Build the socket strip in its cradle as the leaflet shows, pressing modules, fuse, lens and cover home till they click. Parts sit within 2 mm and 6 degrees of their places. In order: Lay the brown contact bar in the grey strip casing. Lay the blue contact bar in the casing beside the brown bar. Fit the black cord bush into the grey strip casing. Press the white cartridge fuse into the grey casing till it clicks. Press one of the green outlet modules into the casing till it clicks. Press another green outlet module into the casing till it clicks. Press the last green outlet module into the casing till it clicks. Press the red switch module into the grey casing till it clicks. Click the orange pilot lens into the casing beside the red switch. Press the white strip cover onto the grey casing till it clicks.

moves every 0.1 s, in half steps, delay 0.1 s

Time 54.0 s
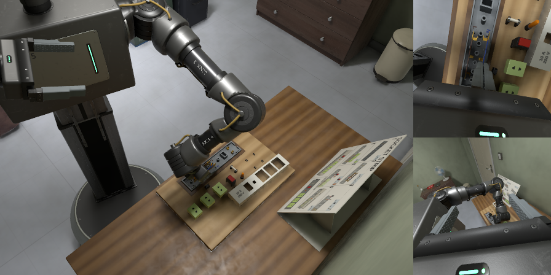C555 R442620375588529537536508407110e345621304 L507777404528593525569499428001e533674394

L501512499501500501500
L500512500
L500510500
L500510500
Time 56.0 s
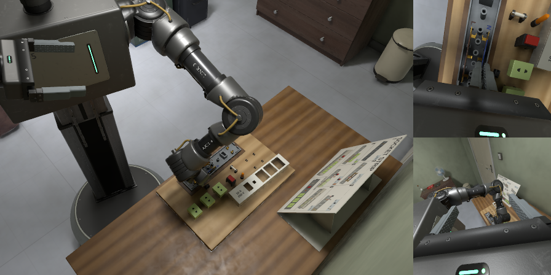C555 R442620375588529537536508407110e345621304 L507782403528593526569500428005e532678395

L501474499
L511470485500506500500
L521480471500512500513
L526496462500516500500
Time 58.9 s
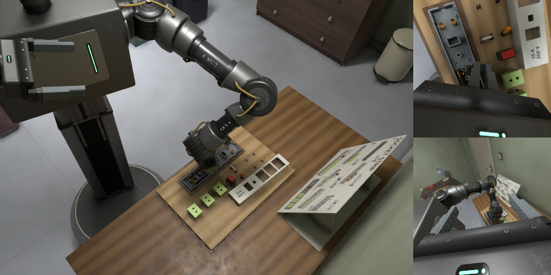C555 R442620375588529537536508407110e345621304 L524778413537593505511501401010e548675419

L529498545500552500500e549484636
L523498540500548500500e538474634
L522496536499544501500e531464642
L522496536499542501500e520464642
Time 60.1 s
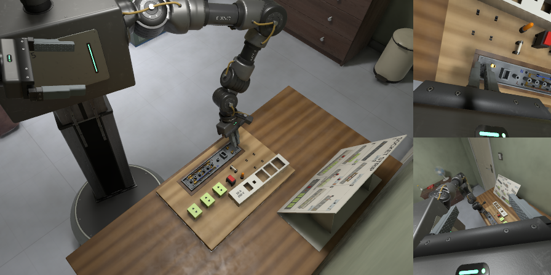C555 R442620376588529537536508407110e345621304 L541779441526593474428500430010e554661484

hold
L500500500
hold
L499502501
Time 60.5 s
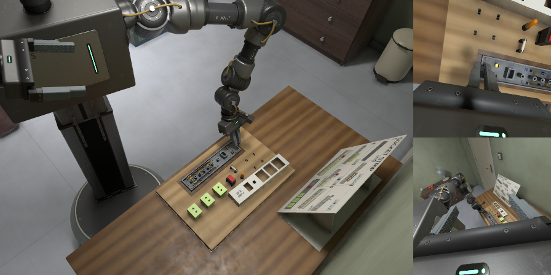C555 R442620375588529537536508407110e345621304 L542779441526593473427500431010e554661485

L497508500
L497510500
L500508500e497508503
L500506500
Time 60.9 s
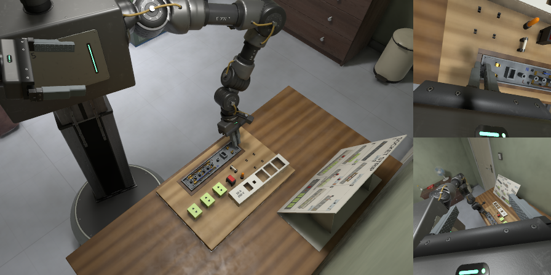C555 R442620375588529537536508407110e345621304 L541781441526593473427500431010e554663484

L500504503
L502504504
hold
L503506503e496504507
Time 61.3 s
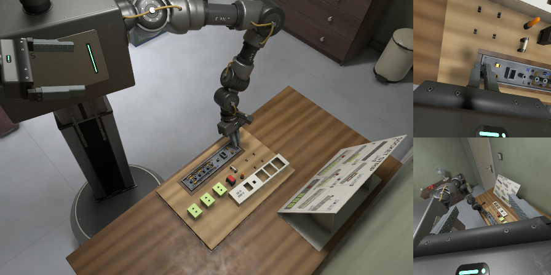C555 R442620375588529537536508407110e345621304 L541781441526593472427500431010e554663485

L500508500e497508503
L500510500
L499510499
L499508499
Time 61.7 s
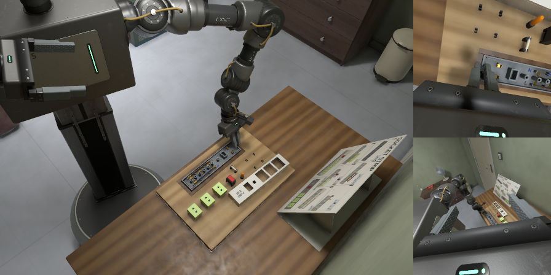C555 R442620375588529537536508407110e345621304 L542783441526593473427500431010e553665485

hold
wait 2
L500500500500500500500
hold
hold
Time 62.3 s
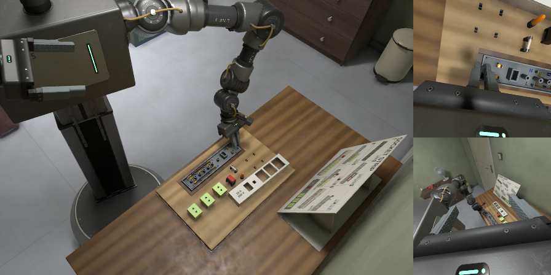C555 R442620375588529537536508407110e345621304 L542783441526593473427500431010e553665484

hold
L500500500500500500510
L500500500500500500509
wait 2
L500496500
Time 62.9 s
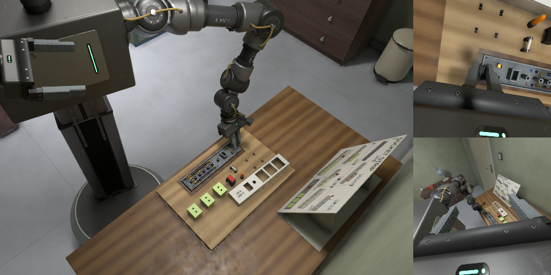C555 R442620375588529537536508407110e345621304 L542783441526593473427500431019e553665484

L499480499
L498466496
L496458486
L496464469
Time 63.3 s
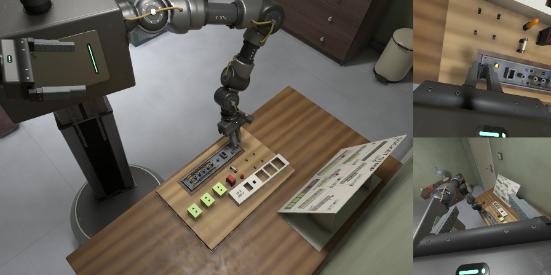C555 R442620375588529537536508407110e345621304 L541778440526593473427500431019e553661487

L491478438499500499500
L489494411497502497500
L488506397496502496500
L490510401494502495500
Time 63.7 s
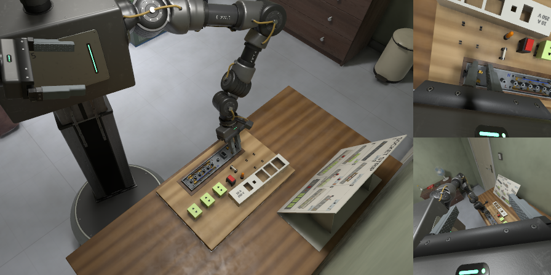C555 R442620375588529537536508407110e345621304 L539776425527592471427500432019e555665480

L489512425
L492510449
L496506478
hold
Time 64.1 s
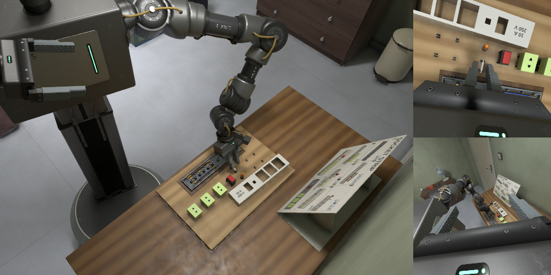C555 R442620375588529537536508407110e345621304 L538778414529591469427500432019e555670471

hold
L500512500499498501500
L500524500e499512483
L500526500500498500500e499514483
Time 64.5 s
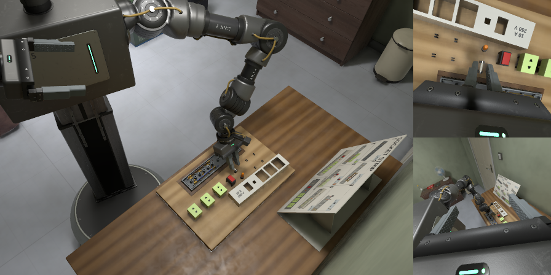C555 R442620375588529537536508407110e345621304 L538780414528591469427499431019e555672470

L501518499
hold
hold
hold
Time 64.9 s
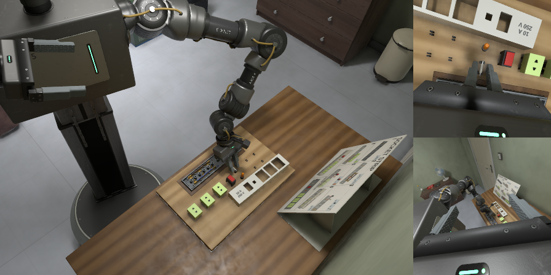C555 R442620375588529537536508407110e345621304 L538782414529591469428500431019e555673468

L500500503500500500481
hold
L500500500
hold
hold
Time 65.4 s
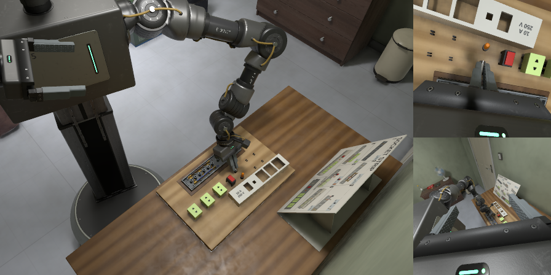C555 R442620375588529537536508407110e345621304 L538782414529591469428500431005e555673468

hold
L500492500
L499478501
L498472517
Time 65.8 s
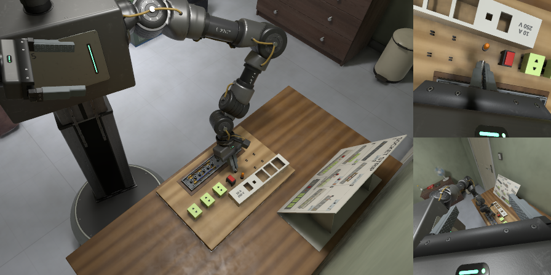C555 R442620375588529537536508407110e345621304 L538781414529591469428500431005e555672469

L493476540
L490488567
L487496586
L488500584
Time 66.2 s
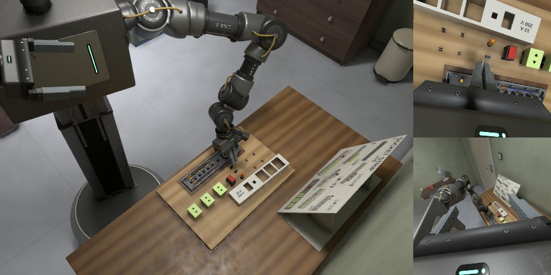C555 R442620375588529537536508407110e345621304 L537777423529591470428500431005e554668479

L491506570
L494506543
hold
L500502503
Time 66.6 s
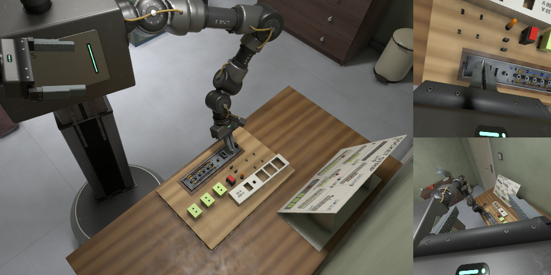C555 R442620375588529537536508407110e345621304 L535778435529591469428500431005e553667484

hold
hold
hold
L499502501
L499506501
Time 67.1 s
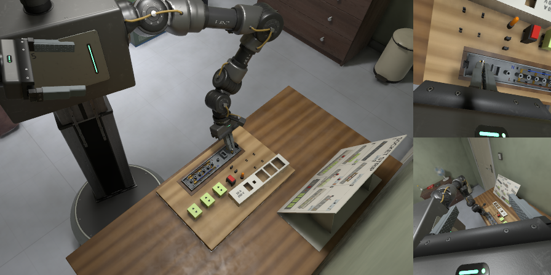C555 R442620375588529537536508407110e345621304 L535779435529591469428500431005e553667484

L499510501
L499510501
L500510500
L500510500
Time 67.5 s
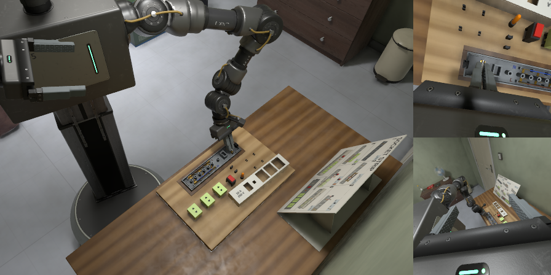C555 R442620375588529537536508407110e345621304 L535781435529591469428500431005e553669483

L500508500
L500508500
L500510500
L500512500
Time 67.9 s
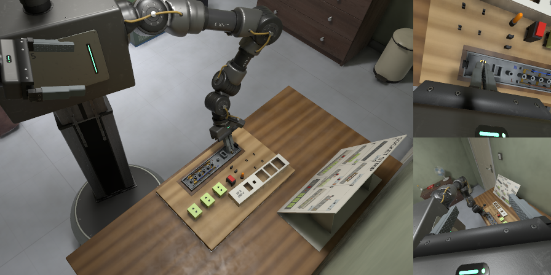C555 R442620375588529537536508407110e345621304 L535782435529590469428500431005e553670482

L500510500
hold
L500506500
L500502500
hold
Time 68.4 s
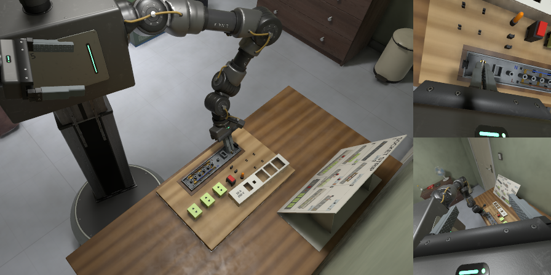C555 R442620375588529537536508407110e345621304 L535782435529590469428500431005e553670482

hold
hold
L500502500500500500510
L500502500500500500507
hold
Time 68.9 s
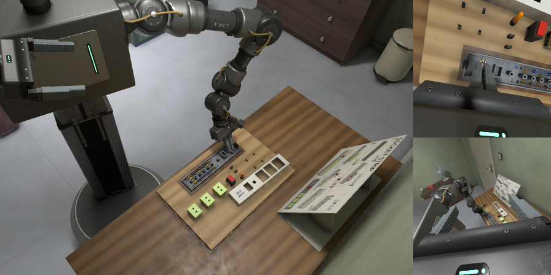C555 R442620375588529537536508407110e345621304 L535782435529591469428500431009e553670482

hold
L500496500
L500482500
L498470496500502500500
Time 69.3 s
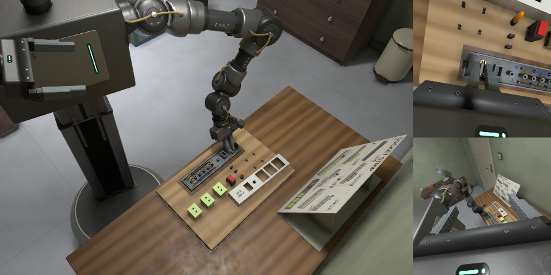C555 R442620375588529537536508407110e345621304 L535781435529591469428500431012e553669483

L495470476500516500500
L489476452501532501540
L484486437501546501540
L484492431503558500540e510492474
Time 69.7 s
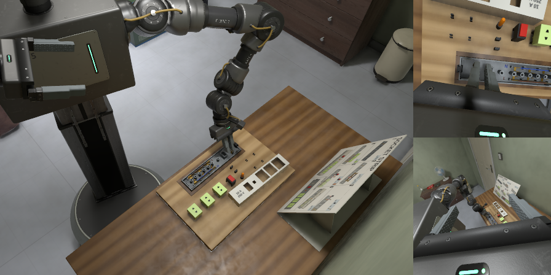C555 R442620375588529537536508407110e345621304 L533776428523591465416500446023e554666483

L481496434503564500535
L483496439503566500500
L483498444501566501500
L483498447501566501500
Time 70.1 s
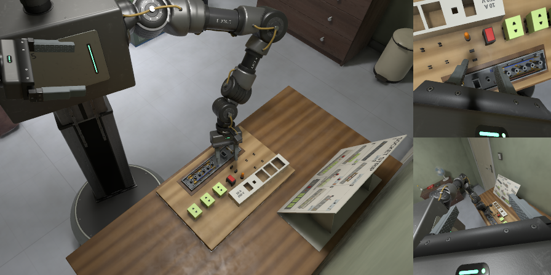C555 R442620375588529537536508407110e345621304 L530776415506591460401501488058e555665477

L483498450503564500500
L485498448503564500500
L483498447503564500500
L485498446503564500500e511498432
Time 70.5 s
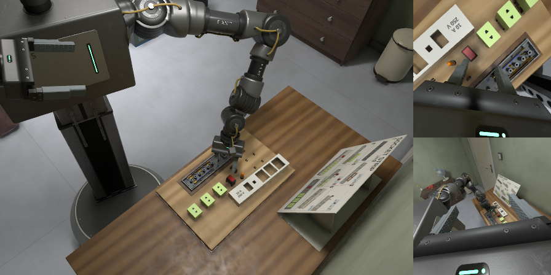C555 R442620375588529537536508407110e345621304 L526775405488592463405501532058e557666469

L482498440503564500500e509502422
L484500437503562500500e505506418
L485504446503548500500e501508425
L489504455501534501500
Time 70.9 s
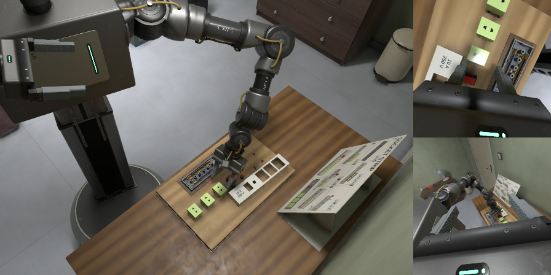C555 R442620375588529537536508407110e345621304 L523775393475593472426500567058e558667454

L493504475
L497502492500506500500
hold
hold
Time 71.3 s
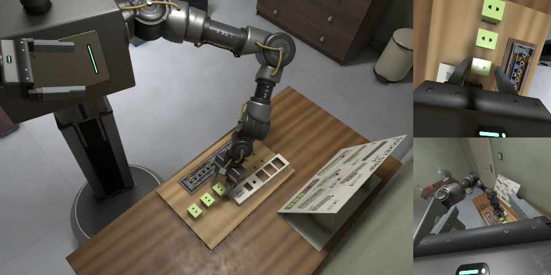C555 R442620375588529537536508407110e345621304 L522776390473593474431500572058e558667449

hold
L500516497
L500528497
L500530500
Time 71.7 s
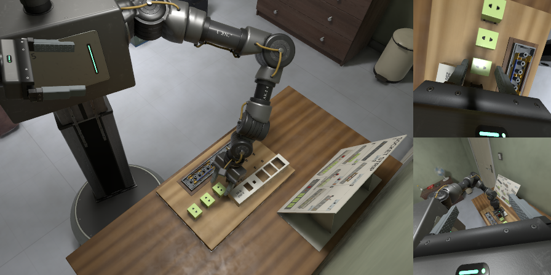C555 R442620375588529537536508407110e345621304 L522779390473593474431500572058e557669448

L501522501
L500512500
hold
hold
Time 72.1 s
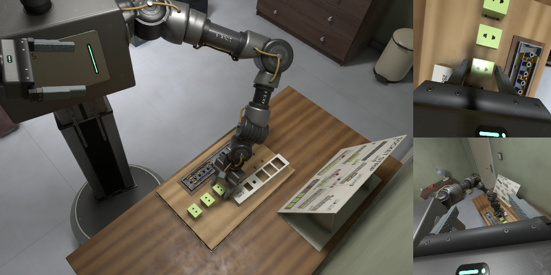C555 R442620375588529537536508407110e345621304 L522782390473593474431500572058e557671447

L500500500500500500460
L500500500500500500460
L500500500500500500460
L500500500500500500460
L500496500500500500490
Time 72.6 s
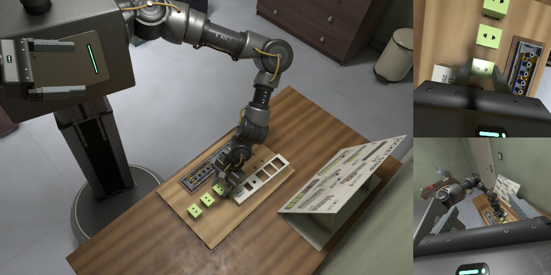C555 R442620375588529537536508407110e345621304 L522782390473593474431500572043e557671447

L500482500500500500490
L500468503500500500490
L494466516
L488472535
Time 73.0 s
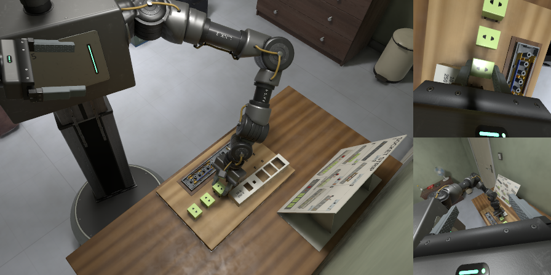C555 R442620375588529537536508407110e345621304 L522778390473593474431500572043e558668450

L479480562
L474488582
L469494594
L469498591
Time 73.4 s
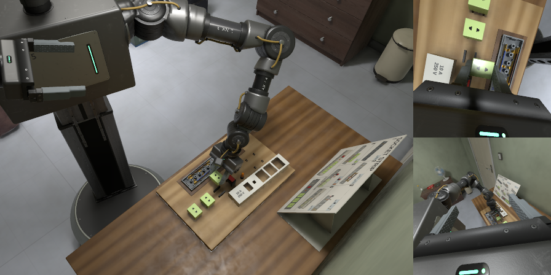C555 R442620375588529537536508407110e345621304 L518774403473593474431500572043e558665462

L475502572
L483504549
L491504524
hold
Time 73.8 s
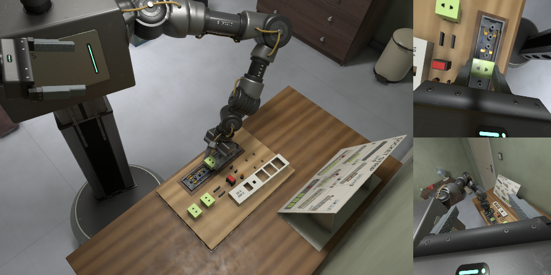C555 R442620375588529537536508407110e345621304 L514775416473593474431500572043e557665470

hold
L500500500
hold
L500502500
L500506500
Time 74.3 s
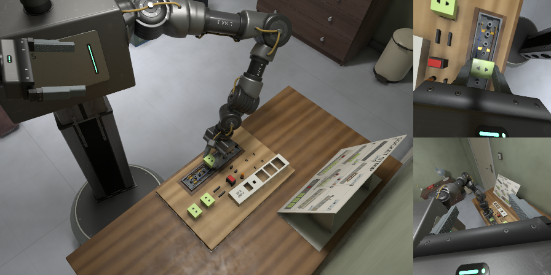C555 R442620375588529537536508407110e345621304 L514775416473593474431500572043e557665470

L500508500
L500508500
L500510500
L500510500e501502487
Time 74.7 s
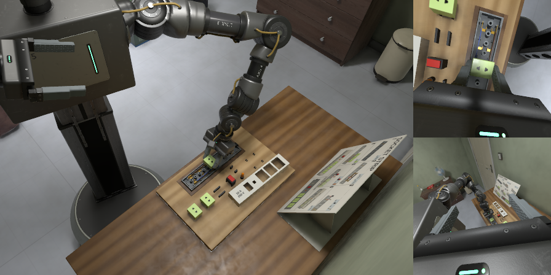C555 R442620375588529537536508407110e345621304 L514777416473593474431500572043e557666469

L500510500
L500510500
L500512500
L500514500
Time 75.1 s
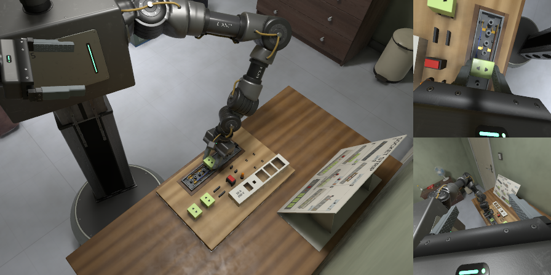C555 R442620375588529537536508407110e345621304 L514778416472593474431500572043e557666468

L500516500
L500518500
L500518500
hold
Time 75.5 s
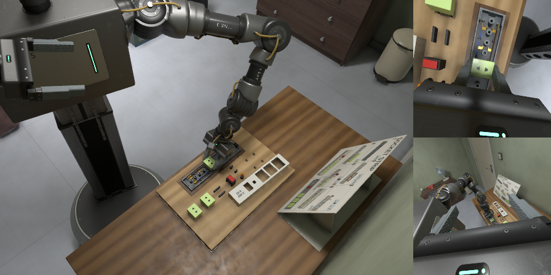C555 R442620375588529537536508407110e345621304 L514779416473593474431500572043e557667467

L501510501
L501504501
L501502501
hold
hold
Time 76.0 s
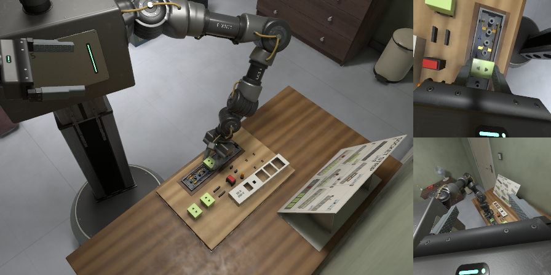C555 R442620375588529537536508407110e345621304 L514779416472593474431500572043e557667467

hold
L500500500
hold
hold
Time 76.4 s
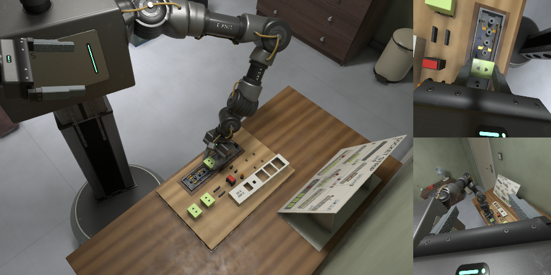C555 R442620375588529537536508407110e345621304 L514779416472593474431500572043e557667467

hold
L500500500500500500511
hold
hold
hold
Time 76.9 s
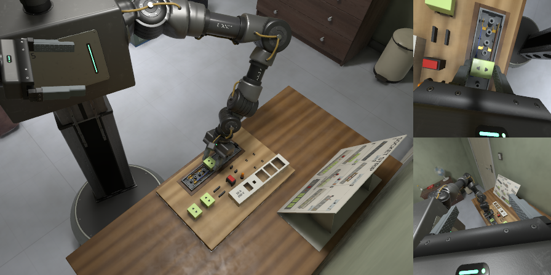C555 R442620375588529537536508407110e345621304 L514779416472593474431500572054e557667467

L500498500
L500486500
L500472500500500500504
L500464492
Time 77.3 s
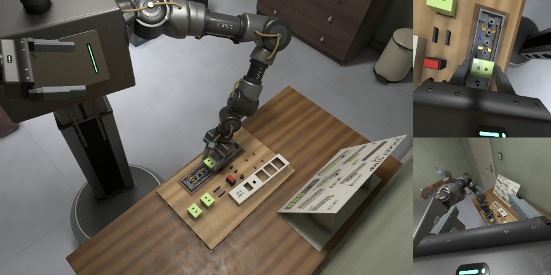C555 R442620375588529537536508407110e345621304 L514777416472593474431500572058e557665469

L497464476
L496476448
L495492422
L493506404
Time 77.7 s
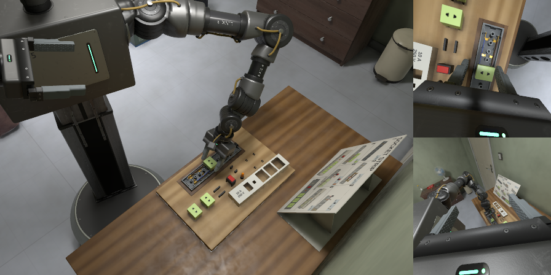C555 R442620375588529537536508407110e345621304 L513772407472593474431500572058e558664464

L493510394
L492512398
L493512404e490516404
L493514421e489512420
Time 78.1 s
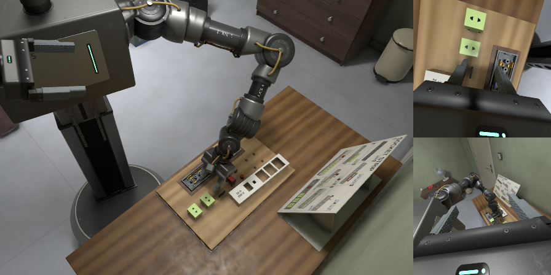C555 R442620375588529537536508407110e345621304 L512774387472593474431499572058e557669445

L497512441e489512441
L499510469e493510472
hold
hold
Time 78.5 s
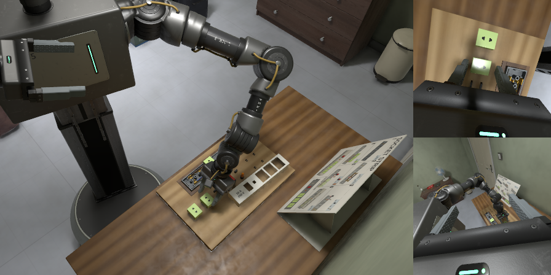C555 R442620375588529537536508407110e345621304 L511776379472593474431499572058e555671437

hold
hold
L499516499
L499530499
